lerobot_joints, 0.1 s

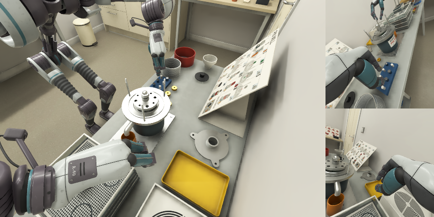R joints -39 115 70 83 153 -41 -51, 857 -357 180, 15 46 -87, 69 58 43, 15, tips 21 40 153, 30 76 154, 6 75 154. L joints 115 56 -79 128 66 -58 31, 651 74 92, 7 -6 -100, -71 70 -9, 13, tips 21 -35 153, 23 -81 155, 9 -54 92. Torso joints 285. Base. Camera 978 -442 540, -31 55 -77, 86 50 1
{"right_j1.pos": -39.0, "right_j2.pos": 115.1, "right_j3.pos": 69.5, "right_j4.pos": 82.8, "right_j5.pos": 152.8, "right_j6.pos": -40.7, "right_j7.pos": -51.5, "right_grip.pos": 12, "right_thumb_x.pos": 21.4, "right_thumb_y.pos": 40.3, "right_thumb_z.pos": 153.4, "right_index_x.pos": 29.7, "right_index_y.pos": 75.5, "right_index_z.pos": 154.2, "right_middle_x.pos": 6.0, "right_middle_y.pos": 75.4, "right_middle_z.pos": 154.1, "left_j1.pos": 115.4, "left_j2.pos": 55.9, "left_j3.pos": -79.1, "left_j4.pos": 127.6, "left_j5.pos": 65.7, "left_j6.pos": -57.9, "left_j7.pos": 31.4, "left_grip.pos": 11, "left_thumb_x.pos": 21.4, "left_thumb_y.pos": -34.6, "left_thumb_z.pos": 153.2, "left_index_x.pos": 23.2, "left_index_y.pos": -81.2, "left_index_z.pos": 155.1, "left_middle_x.pos": 8.7, "left_middle_y.pos": -54.2, "left_middle_z.pos": 92.5, "t1.pos": 284.9, "forward.pos": 0.0, "left.pos": 0.0, "turn_left.pos": 0.0}

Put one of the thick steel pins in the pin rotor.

{"right_j1.pos": -39.0, "right_j2.pos": 115.1, "right_j3.pos": 69.5, "right_j4.pos": 82.8, "right_j5.pos": 152.9, "right_j6.pos": -40.7, "right_j7.pos": -51.5, "right_grip.pos": 12, "right_thumb_x.pos": 21.6, "right_thumb_y.pos": 40.3, "right_thumb_z.pos": 153.4, "right_index_x.pos": 29.7, "right_index_y.pos": 75.5, "right_index_z.pos": 153.9, "right_middle_x.pos": 6.0, "right_middle_y.pos": 75.6, "right_middle_z.pos": 154.4, "left_j1.pos": 112.7, "left_j2.pos": 56.1, "left_j3.pos": -80.2, "left_j4.pos": 127.6, "left_j5.pos": 61.7, "left_j6.pos": -56.0, "left_j7.pos": 33.0, "left_grip.pos": 11, "left_thumb_x.pos": 21.6, "left_thumb_y.pos": -33.7, "left_thumb_z.pos": 153.6, "left_index_x.pos": 23.1, "left_index_y.pos": -81.0, "left_index_z.pos": 155.1, "left_middle_x.pos": 8.6, "left_middle_y.pos": -54.2, "left_middle_z.pos": 92.6, "t1.pos": 285.1, "forward.pos": 0.1, "left.pos": -0.1, "turn_left.pos": 0.0}
